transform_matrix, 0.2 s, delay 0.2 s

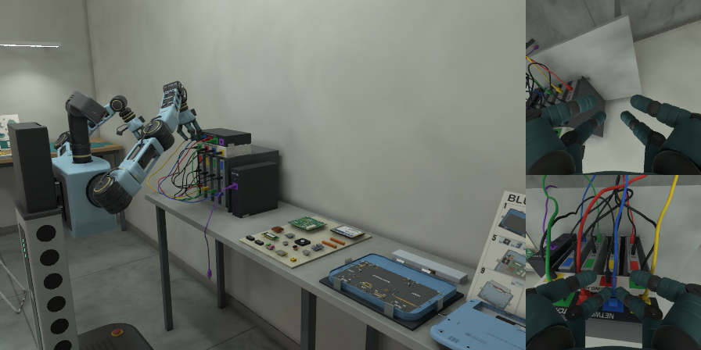R 516 46 1055, 31 -10 -94, 0 99 -10, 36, tips 19 -26 111, 19 26 111, -19 9 128, -19 -9 129. L 432 335 1016, 50 -18 -85, 34 94 0, 37, tips 19 27 111, 19 -26 111, -19 -18 131, -19 18 131. Base. Camera -317 -1495 1324, 60 77 -24, 79 -62 -1
right matrix: -0.949 0.000 0.315 0.516 -0.032 0.995 -0.097 0.046 -0.313 -0.102 -0.944 1.055; gripper: 0.036; thumb: 0.019 -0.026 0.111; index: 0.019 0.026 0.111; middle: -0.019 0.009 0.128; ring: -0.019 -0.009 0.129
left matrix: -0.800 0.339 0.495 0.432 0.286 0.941 -0.181 0.335 -0.528 -0.003 -0.850 1.016; gripper: 0.037; thumb: 0.019 0.027 0.111; index: 0.019 -0.026 0.111; middle: -0.019 -0.018 0.131; ring: -0.019 0.018 0.131
base: 0.000 0.000 0.000

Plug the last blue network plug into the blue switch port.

right matrix: -0.948 0.002 0.319 0.526 -0.031 0.995 -0.097 0.046 -0.318 -0.102 -0.943 1.053; index: 0.019 0.027 0.111; middle: -0.019 -0.010 0.118; ring: -0.019 0.010 0.118
left matrix: -0.800 0.339 0.496 0.431 0.287 0.941 -0.181 0.335 -0.528 -0.003 -0.849 1.016; index: 0.019 -0.027 0.111
